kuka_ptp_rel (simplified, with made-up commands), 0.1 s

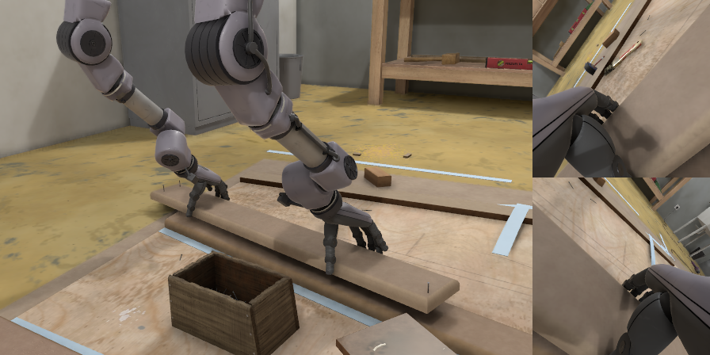R joints -21 7 71 159 12 -160, 255 -249 78, 3 -19 -98, 100 1 2, 96, tips 15 -14 122, 26 107 124, 5 105 126, -16 105 122, -39 97 106. L joints -19 5 66 134 10 -137, 246 249 54, 5 20 -98, -100 -1 -5, 96, tips 16 12 123, 26 -109 123, 5 -107 125, -16 -106 121, -38 -96 106. Torso joints 23. Base. Camera -504 -865 573, 62 72 -31, 75 -66 -2

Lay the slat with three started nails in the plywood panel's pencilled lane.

R: GRIP(89.3)
L: PTP_REL {A1 -0.93, A2 0.04, A3 1.95, A4 1.10, A5 0.89, A6 -1.18}
L: GRIP(88.6)
